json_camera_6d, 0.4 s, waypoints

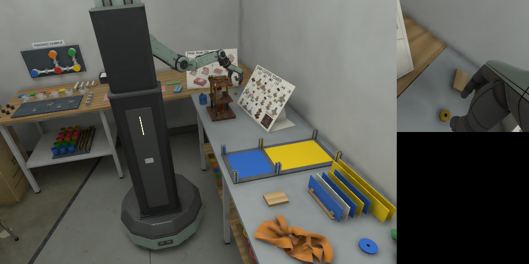R 280 -368 1989, 7 84 54, 99 -14 8, 26, tips 19 25 149, 20 87 150, 8 52 89, -13 48 80. Base. Camera 885, -7 -84 -54
{"arm": {"position": [0.280, -0.368, 1.989], "rotation": [-0.147, -0.530, 0.835, 0.986, -0.141, 0.084], "gripper": 0.026, "thumb": [0.019, 0.025, 0.149], "index": [0.020, 0.087, 0.150], "middle": [0.008, 0.052, 0.089], "ring": [-0.013, 0.048, 0.080]}, "base": [0.000, 0.000, 0.000]}

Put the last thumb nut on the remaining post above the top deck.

{"arm": {"position": [0.285, -0.316, 2.022], "rotation": [-0.147, -0.531, 0.835, 0.986, -0.142, 0.084], "gripper": 0.026, "thumb": [0.019, 0.025, 0.149], "index": [0.020, 0.087, 0.150], "middle": [0.008, 0.052, 0.090], "ring": [-0.013, 0.048, 0.080]}, "base": [0.000, 0.000, 0.000]}
